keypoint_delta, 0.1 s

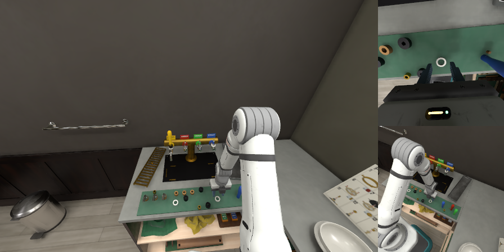R 176 746 427, 0 100 0, 100 0 9, 45. Base. Camera 806, 0 53 85, 100 0 0

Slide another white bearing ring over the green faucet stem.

R500504495500500500500500500 B500500500
